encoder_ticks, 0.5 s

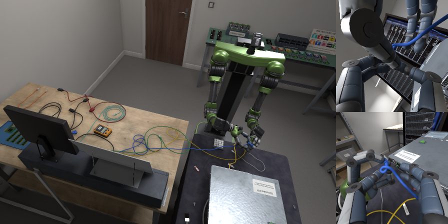R joints -9 34 94 79 -92 53, 680 81 1057, 57 77 -29, 79 -61 -8, 36, tips 0 -27 146, 12 26 147, -12 26 147. L joints -6 8 115 24 -42 -9, 695 116 1073, 82 -19 55, 47 -35 -82, 6, tips 0 12 128, 12 -12 130, -12 -11 130. Torso joints 480. Base. Camera 1595 -337 2107, -70 -12 -70, -25 96 8
1941,2440,3122,2946,996,2654,36,0,-27,146,12,26,147,-12,26,147,1984,2142,3353,2323,1574,1946,6,0,12,128,12,-12,130,-12,-11,130,480,0,0,2048

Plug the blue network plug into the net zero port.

1928,2449,3122,2938,1005,2666,36,0,-27,146,12,26,147,-12,26,147,1985,2142,3353,2324,1574,1946,0,0,2,123,12,-2,123,-12,-2,124,480,0,0,2048
